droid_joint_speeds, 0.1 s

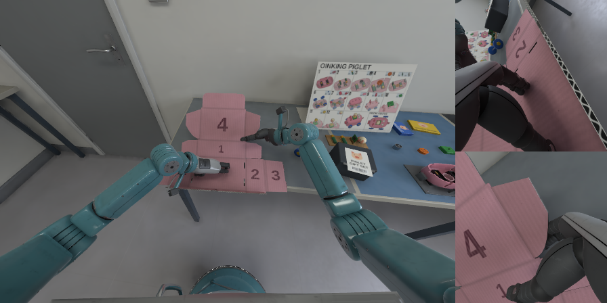R joints 40 15 -18 89 47 -67 83, 616 -83 847, 10 93 -35, 74 -30 -60, 63, tips 15 9 125, 21 88 125, 4 85 125. L joints 40 27 -46 108 46 -62 -40, 499 55 775, 39 1 -92, -11 99 -4, 96, tips 15 14 122, 19 -106 124, 4 -106 125. Torso joints 234. Base. Camera 175 -1 1284, 65 -1 -76, -2 -100 0

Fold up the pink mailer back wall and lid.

[-0.47, 0.15, 0.05, 0.46, 0.24, 0.47, -0.64, 0.39, 0.000, 0.000, 0.000, -0.007, -0.009, -0.008, 0.000, 0.000, 0.000, 0.00, 0.01, 0.00, 0.01, 0.00, 0.00, 0.00, 0.07, 0.002, -0.014, 0.002, 0.000, 0.000, 0.000, 0.000, 0.000, 0.000, 0.000, 0.000, 0.000, 0.00]
